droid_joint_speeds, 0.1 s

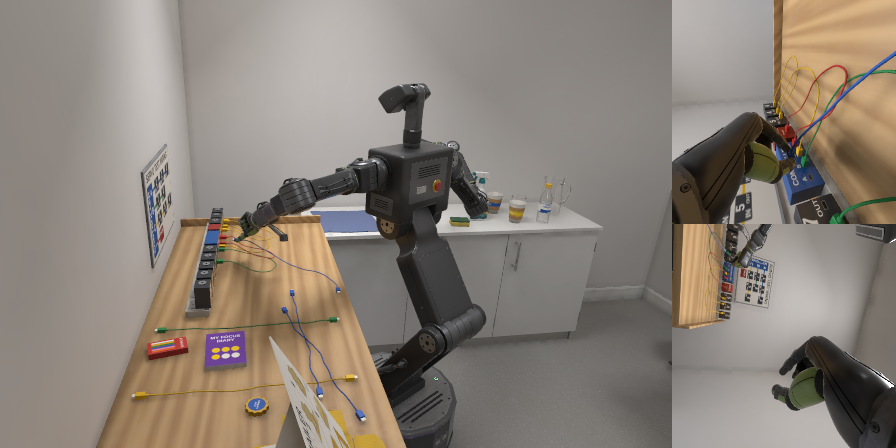R joints -13 43 53 119 125 -71 -104, 368 -365 329, 92 27 -27, -15 91 40, 7, tips 15 31 124, 15 63 126, 7 43 74, -10 40 66, -21 39 60. L joints 81 104 -111 120 5 -15 19, 402 480 103, 55 50 -67, -69 72 -3, 1, tips 16 -35 124, 18 -58 126, 7 -45 63, -10 -43 56, -22 -42 51. Torso joints 439. Base. Camera -1056 1314 781, 70 -63 -35, -66 -75 3

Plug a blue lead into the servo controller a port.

[0.00, 0.00, 0.00, 0.00, 0.00, 0.00, 0.00, 0.93, 0.000, 0.000, 0.000, 0.000, 0.000, 0.000, 0.000, 0.000, 0.000, 0.000, 0.000, 0.000, 0.000, 0.000, 0.000, 0.18, -0.19, -0.28, -0.21, -0.24, -0.31, 0.37, 1.00, 0.000, 0.000, 0.000, 0.000, 0.000, 0.000, 0.000, 0.000, 0.000, 0.000, 0.000, 0.000, 0.000, 0.000, 0.000, 0.000, 0.000, 0.000, 0.00]
